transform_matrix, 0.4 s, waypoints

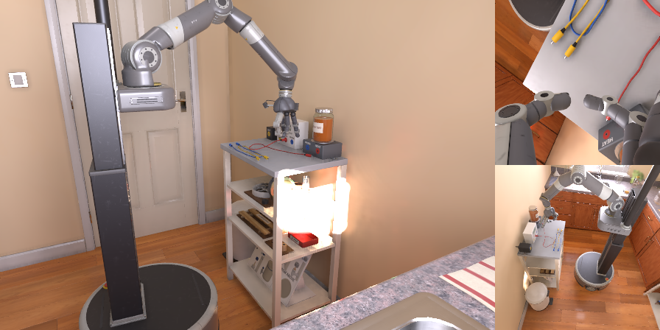R 632 -10 961, -14 -16 -98, 72 66 -21, 18, tips 0 -22 158, 30 125 157, 0 19 160, -30 124 157. Base. Camera -11 -1358 1292, 32 90 -30, 94 -34 -1
matrix: -0.679 0.721 -0.139 0.632 0.734 0.661 -0.155 -0.010 -0.020 -0.207 -0.978 0.961; gripper: 0.018; thumb: 0.000 -0.022 0.158; index: 0.030 0.125 0.157; middle: 0.000 0.019 0.160; ring: -0.030 0.124 0.157
base: 0.000 0.000 0.000

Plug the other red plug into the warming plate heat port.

matrix: -0.594 0.780 -0.198 0.632 0.805 0.575 -0.147 -0.029 -0.001 -0.247 -0.969 0.961; gripper: 0.017; thumb: 0.000 -0.021 0.157; index: 0.030 0.124 0.157
